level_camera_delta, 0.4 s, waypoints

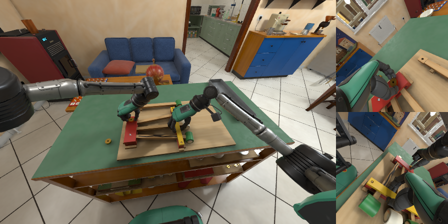R 57 431 318, -5 100 -1, -99 -5 -15, 18, tips 15 31 124, 23 63 125, 6 64 125, -10 43 56, -22 42 51. L -172 414 366, -4 100 1, 100 4 -7, 24, tips 15 -28 124, 24 -66 126, 7 -68 125, -11 -43 56, -22 -41 51. Base. Head -8 37. Camera 484, 1 71 71, 100 -2 0

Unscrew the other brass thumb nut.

R500501500500501501485t500511497i499494498m500495499r500500500l500500500 L500498500500605500512t499507500i500493500m500496500r501503505l501502505 B500500500
